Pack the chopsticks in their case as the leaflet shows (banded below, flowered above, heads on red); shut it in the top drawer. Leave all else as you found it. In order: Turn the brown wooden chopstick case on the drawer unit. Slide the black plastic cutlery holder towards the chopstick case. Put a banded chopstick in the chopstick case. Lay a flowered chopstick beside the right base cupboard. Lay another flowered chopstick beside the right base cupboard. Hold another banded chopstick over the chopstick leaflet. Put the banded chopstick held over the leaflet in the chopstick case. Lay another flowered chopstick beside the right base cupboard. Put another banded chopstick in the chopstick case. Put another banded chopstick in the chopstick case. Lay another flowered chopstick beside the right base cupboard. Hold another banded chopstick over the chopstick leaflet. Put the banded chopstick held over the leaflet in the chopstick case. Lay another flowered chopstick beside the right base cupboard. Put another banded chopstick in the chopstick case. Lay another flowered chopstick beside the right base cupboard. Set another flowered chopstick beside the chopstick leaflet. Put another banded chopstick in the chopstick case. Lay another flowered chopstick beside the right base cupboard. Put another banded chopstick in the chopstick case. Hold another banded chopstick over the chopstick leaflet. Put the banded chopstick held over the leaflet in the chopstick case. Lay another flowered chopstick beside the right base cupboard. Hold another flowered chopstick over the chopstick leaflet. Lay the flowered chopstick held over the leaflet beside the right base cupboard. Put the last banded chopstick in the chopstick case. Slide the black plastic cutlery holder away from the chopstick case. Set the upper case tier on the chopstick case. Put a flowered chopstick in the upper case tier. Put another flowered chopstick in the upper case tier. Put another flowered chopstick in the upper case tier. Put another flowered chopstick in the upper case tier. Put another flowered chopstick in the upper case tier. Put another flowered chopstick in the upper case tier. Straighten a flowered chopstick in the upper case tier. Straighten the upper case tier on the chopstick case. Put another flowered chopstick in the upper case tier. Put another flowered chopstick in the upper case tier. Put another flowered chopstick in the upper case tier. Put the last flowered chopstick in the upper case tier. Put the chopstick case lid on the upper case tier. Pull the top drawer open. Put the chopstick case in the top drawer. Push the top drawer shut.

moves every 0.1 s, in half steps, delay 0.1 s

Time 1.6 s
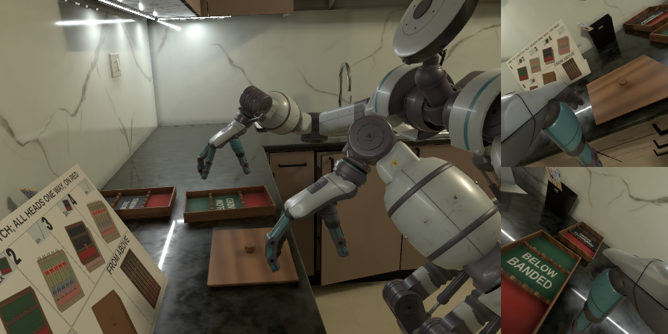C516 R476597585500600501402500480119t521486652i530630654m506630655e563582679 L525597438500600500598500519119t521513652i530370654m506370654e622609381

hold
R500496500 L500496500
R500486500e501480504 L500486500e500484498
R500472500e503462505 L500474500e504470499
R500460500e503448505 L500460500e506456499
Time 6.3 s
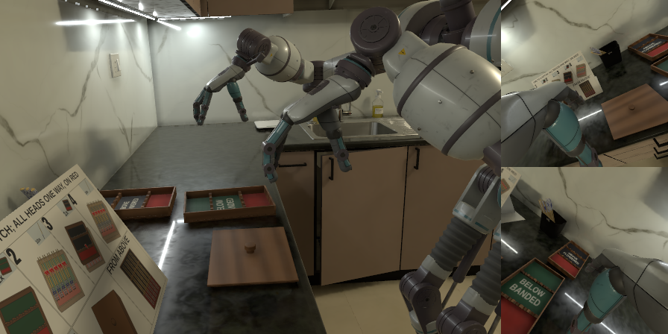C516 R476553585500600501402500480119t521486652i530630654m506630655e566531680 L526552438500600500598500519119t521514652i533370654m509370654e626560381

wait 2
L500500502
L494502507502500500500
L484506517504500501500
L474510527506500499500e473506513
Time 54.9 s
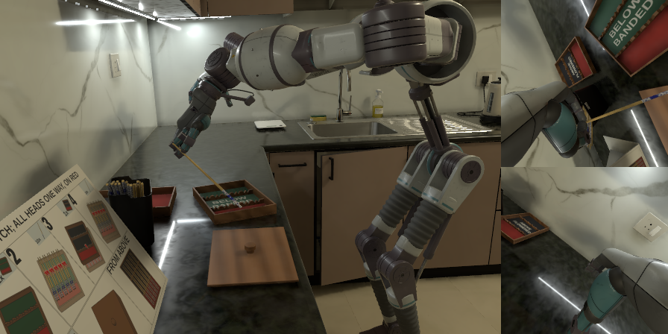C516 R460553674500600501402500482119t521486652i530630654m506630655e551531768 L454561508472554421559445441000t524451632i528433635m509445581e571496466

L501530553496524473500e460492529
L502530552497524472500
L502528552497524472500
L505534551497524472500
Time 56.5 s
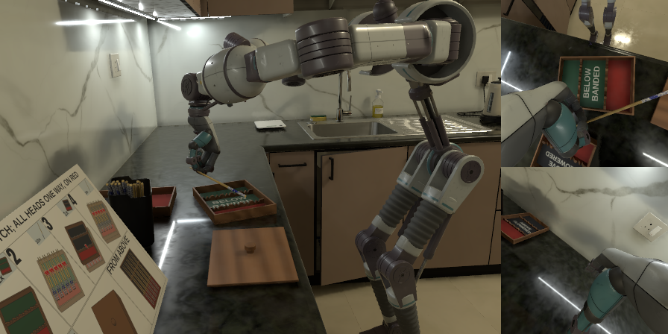C516 R460553674500600501402500482119t521486652i530630654m506630655e551531768 L456586550462574445459433439000t524451632i528433635m509445581e542501492

L501526543504528479500
L502530544507530478500
L501530543507530478500
L499528542506530480500
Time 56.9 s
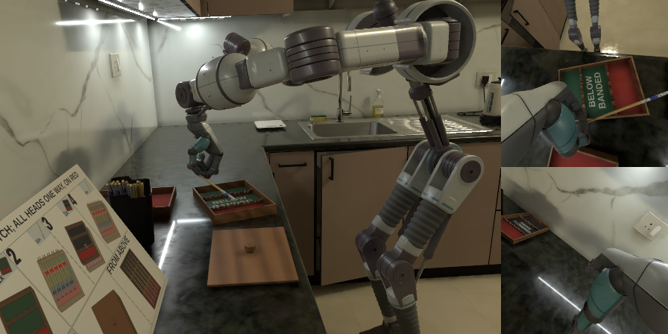C516 R460553674500600501402501482119t521486652i530630654m506630655e551531768 L456592560463582456437443447000t524451632i528433635m509445581e536505499

L500530540508530481500
L501526539508528484500
L501522532507522485500t501497499i500502500e482514531
L500520519504514491500
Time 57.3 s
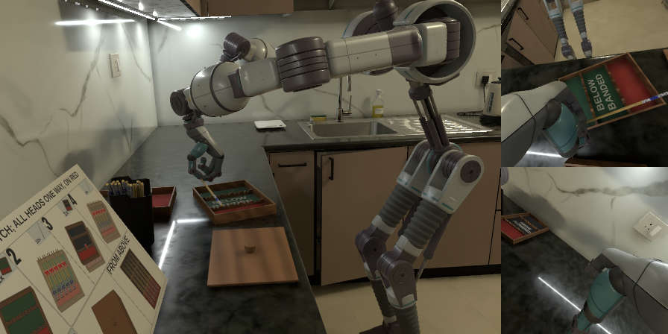C516 R460553674500600501402500482119t521486652i530630654m506630655e551531768 L457598569466588468421455460000t524451632i528433635m509445581e532510507

L500518507
L501514498
L501510498
L500506500
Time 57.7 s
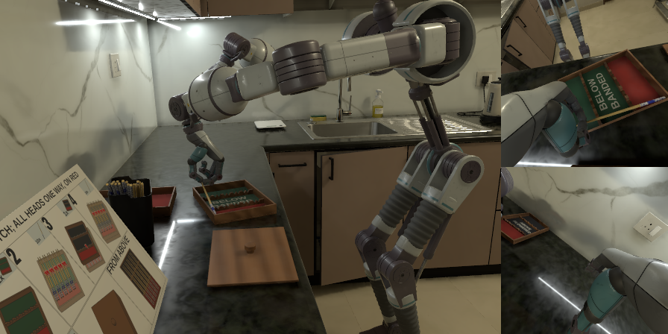C516 R460553674500600501402500482119t521486652i530630654m506630655e551531768 L457602570467590470418458463000t524450633i527433636m509445581e530512510

L500504500
hold
hold
hold
L501516503497492501500
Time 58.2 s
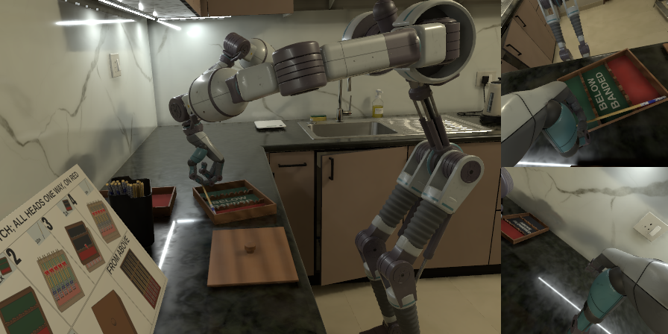C516 R460553674500600501402500482119t521486652i530630654m506630655e551531768 L457602570467590470418457462000t524450633i527433636m509445581e530513510

L502530504496486500500
L502532504496490500500
L501518503i501503499
L499512502
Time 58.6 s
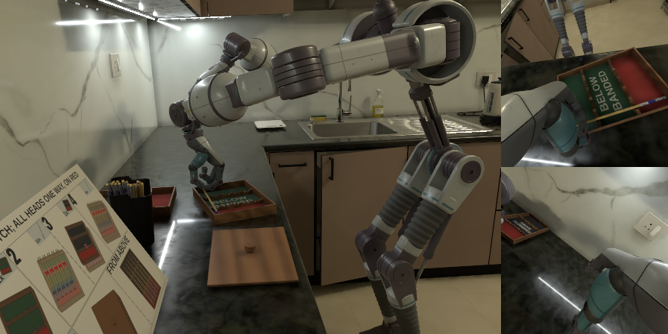C516 R460553674500600501402501482119t521486652i530630654m506630655e551531768 L457607571470589466420457458000t524450633i527433636m509445581e529515512

L500510500
hold
hold
hold
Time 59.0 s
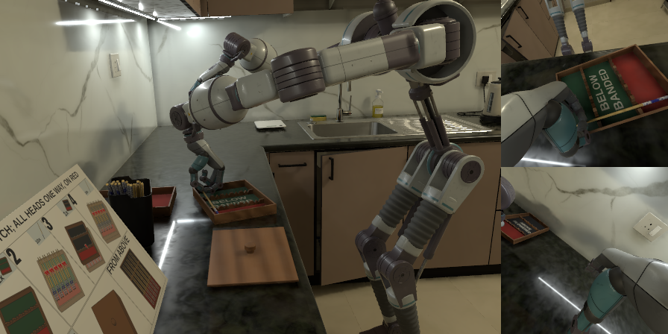C516 R460553674500600501402500482119t521486652i530630654m506630655e551531768 L457609571469589466420456458000t525450633i528433636m509445581e529516513

Lt500498499i500502499
Lt500501500i500499500
hold
hold
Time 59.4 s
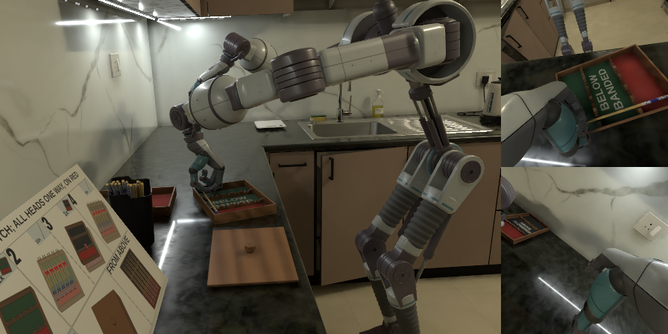C516 R460553674500600501402500482119t521486652i530630654m506630655e551531768 L457609571469589466420456458000t525451633i528433636m509445581e529516513

Lt500504500i500496500m500500504
Lt500507501i499493500m500500507
Lt500507500i499493499m500501509
Lt500504500m500500507
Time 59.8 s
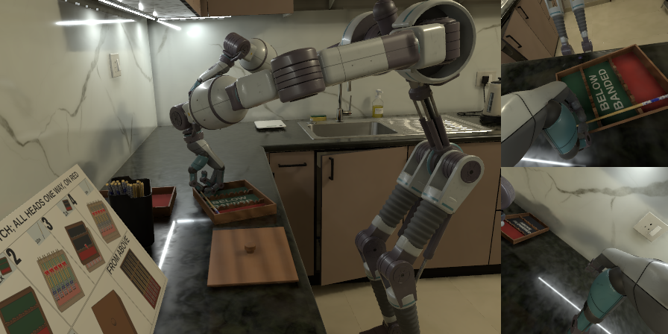C516 R460553674500600501402500482119t521486652i530630654m506630655e551531768 L457609571469589466420456458000t525455633i528428636m509446586e529516513

Lm500500505
hold
L502492501
L502476501e499482497
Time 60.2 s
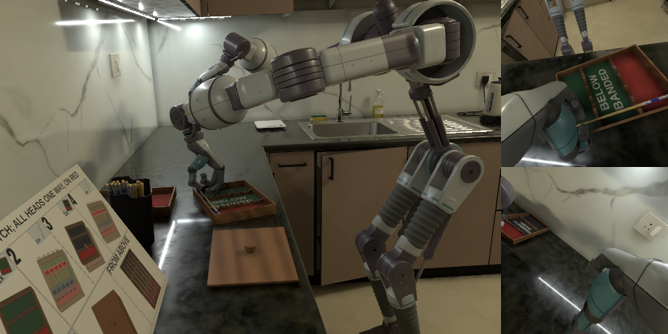C516 R460553674500600501402500482119t521486652i530630654m506630655e551531768 L457609571469589466420456458002t524458633i527425635m509446592e529516513

L500458500500498500500e500472493
L499444494499496502500e502466489
L496448483497490505500e508470481
L490452467492478512500e512466474
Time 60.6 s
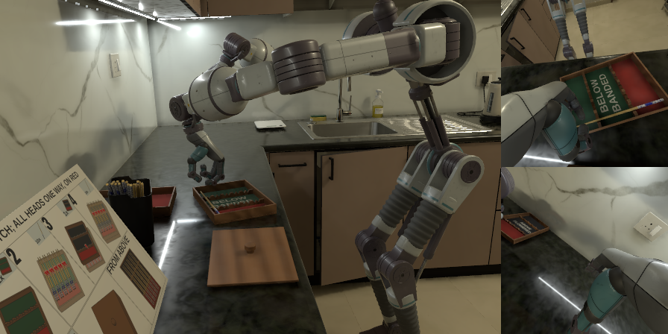C516 R460553674500600501402501482119t521486652i530630654m506630655e551531768 L457600570469588465421455457002t524458633i527425635m509446592e529512511

L492466457490470515500
L488466452490466520500
L488466452490466520500
L489468450490466520500
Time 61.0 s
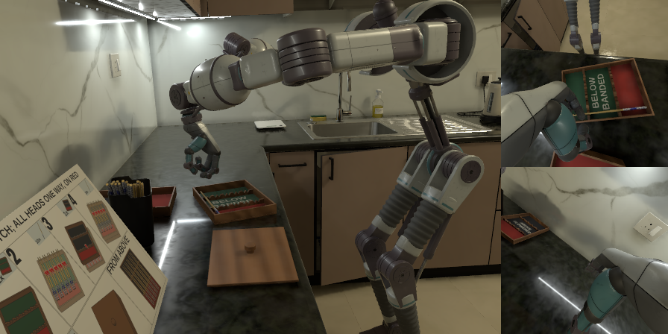C516 R460553674500600501402500482119t521486652i530630654m506630655e551531768 L455592561468582452438444445002t524458633i527425635m509446592e532505505

L487468454491468521500
L488468452493468522500e518472471
L488470452494468520500e521470471
L487468451494468520500
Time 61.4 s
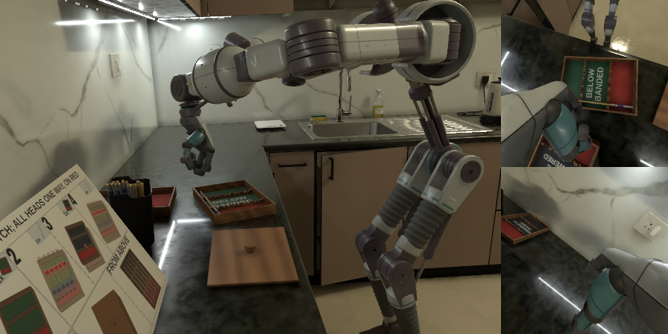C516 R460553674500600501402500482119t521486652i530630654m506630655e551531768 L452585550469574440461433437002t524458633i527425635m509446592e536501499

L489472450494468520500
L488468449495468523500
L487468451496468524500
L488470449496468524500
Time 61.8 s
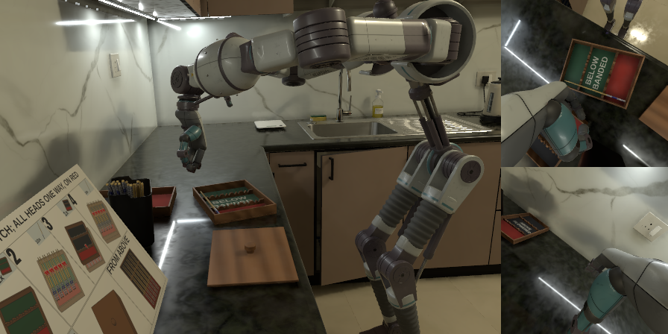C516 R460553674500600501402500482119t521486652i530630654m506630655e551531768 L450578539474567431487426434002t524458633i527425635m509446592e540496493

L488470449499468523500
L488470449499468523500e525482473
L488470449498470525500e524482475
L488472449498470525500e522488476
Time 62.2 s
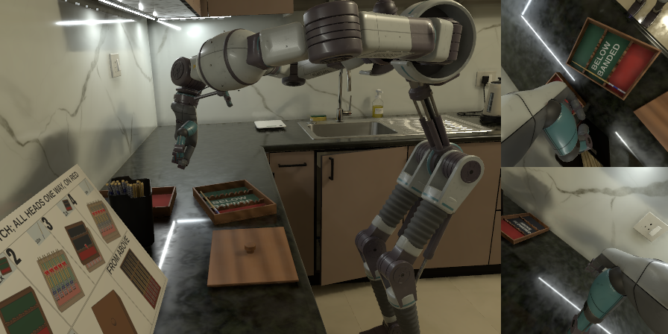C516 R460553674500600501402500482119t521486652i530630654m506630655e551531768 L448572528480562424516426435002t524458633i527425635m509446592e545493488

L486470448500470526500e526490474
L486470448503470525500e525488476
L487470446503472525500e530492472
L487472446501472527500
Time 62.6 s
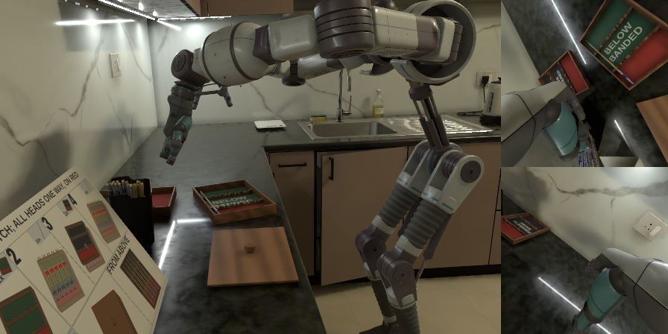C516 R460553674500600501402500482119t521486652i530630654m506630655e551531768 L445565517487560421543432441002t524458633i527425635m509446592e550491483

L487472446503472528500
L487472446503472528500
L488470445503472528500
L488472445505474529500
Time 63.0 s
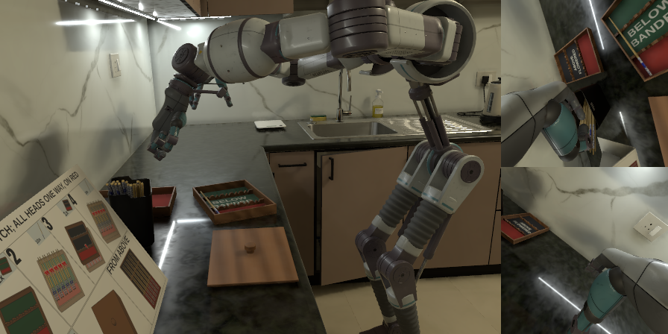C516 R460553674500600501402500482119t521486652i530630654m506630655e551531768 L443559506491560420566444450002t524458633i527425635m509446592e556491477

L488472445505476529500e530496476
L489472443505476529500
L488470445505476532500
L489474443505476532500
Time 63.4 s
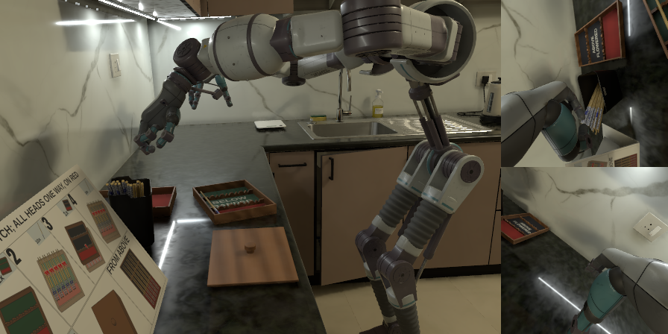C516 R460553674500600501402500482119t521486652i530630654m506630655e551531768 L440553494494562422584462463002t524458633i527425635m509446592e562490473

L488472442507478530500
L488474442508478532500
L488472442507480533500e530506479
L490474441507480533500e533506478
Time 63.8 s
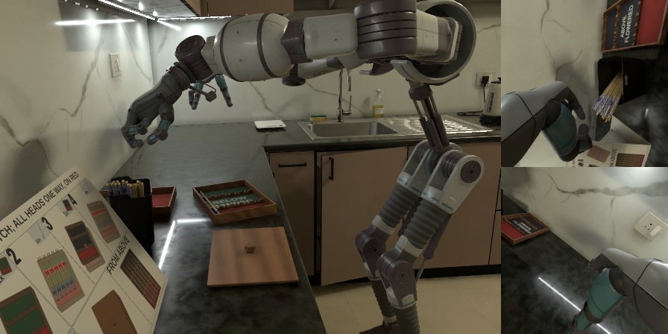C516 R460553674500600501402500482119t521486652i530630654m506630655e551531768 L437548483492565424596484477002t524458633i527425635m509446592e568493468

L490472441509480534500e529510481
L489474440509482534500e532514480
L489476443508484532500
L493480452506488528500
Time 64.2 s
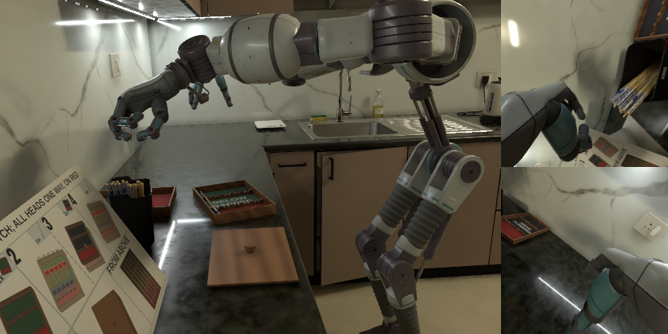C516 R460553674500600501402500482119t521486652i530630654m506630655e551531768 L435542471487568428599509490002t524458633i527425635m509446592e574495464

L495486463503492521500
L495490475502494516500
L496494483502496511500
L498498489
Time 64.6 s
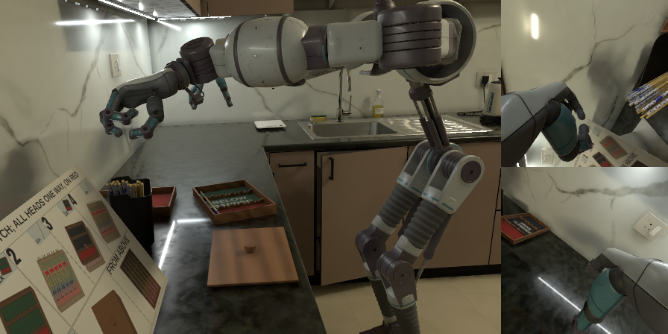C516 R460553674500600501402500482119t521486652i530630654m506630655e551531768 L434539464482568429597522497002t524458633i527425635m509446592e577497462

L499498494501498503500
hold
hold
hold
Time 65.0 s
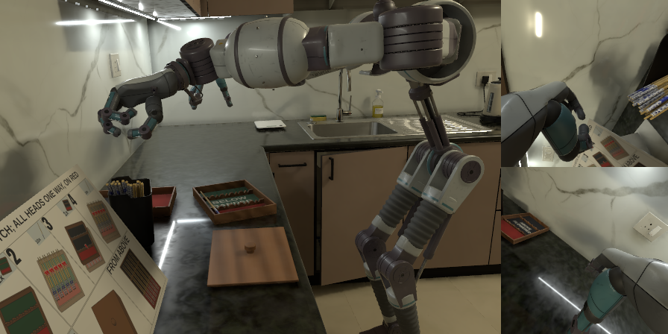C516 R460553674500600501402500482119t521486652i530630654m506630655e551531768 L433539463482568429597524498002t524458633i527425635m509446592e578498462

L490522522500494493500
L478542545503486485500e434500539
L468556560503482481500e415502554
L467552558503480481500e417504558
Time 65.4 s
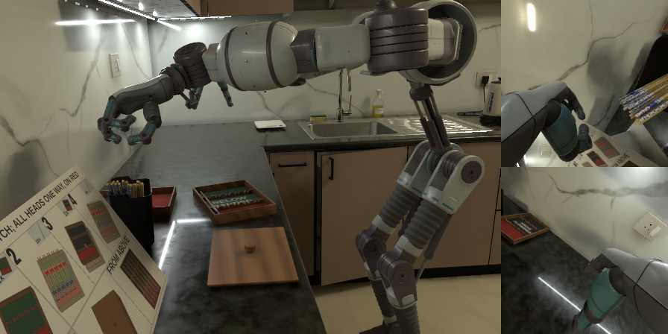C516 R460553674500600501402500482119t521486652i530630654m506630655e551531768 L431545468490570429598518504002t524458633i527425635m509446592e572498465

L475546550504482483500
L482536539504486486500
L488524526504490491500
L491518518502494494500
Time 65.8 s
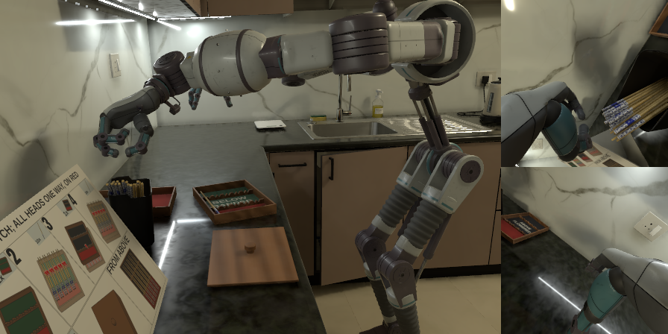C516 R460553674500600501402501482119t521486652i530630654m506630655e551531768 L427554478506572431599507516002t524458633i527425635m509446592e557500476

L495512511500496496500
L495508508
hold
hold
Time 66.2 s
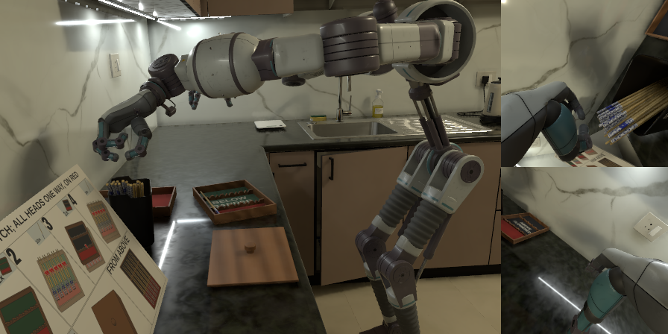C516 R460553674500600501402500482119t521486652i530630654m506630655e551531768 L426556480510572432598504518002t524458633i527425635m509446592e553501480

hold
hold
hold
L511504502496508509500t500499500
L519508503494516520500t500497499i500502499m500500499
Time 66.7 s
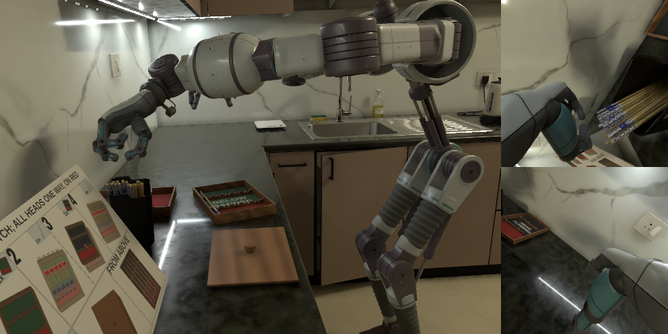C516 R460553674500600501402500482119t521486652i530630654m506630655e551531768 L426556480510572432598504518002t524458633i527425635m509446592e553501480

L528512501494520524500t500499500i500501500m500500501
L528512501494522524500t500499500m500500501e562512452
L527514503494522524500t500498499i500502499m500500498e559514457
L524514504493522526500t500497499m500501496e559518460
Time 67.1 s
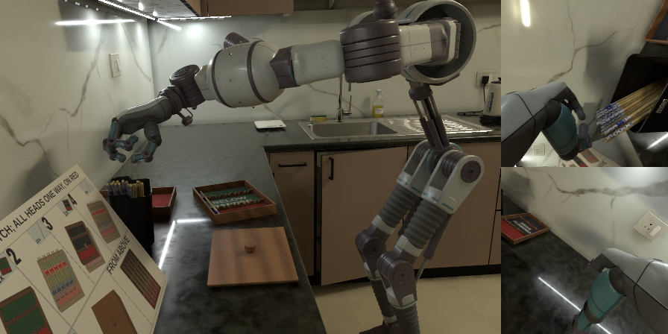C516 R460553674500600501402500482119t521486652i530630654m506630655e551531768 L429558480490569428598520505000t525457633i527426635m509446593e563503471

L524514504493522526500
L524514504494522524500t500502501i500499501m500500502
L525512502494520524500
L523514501493520526500
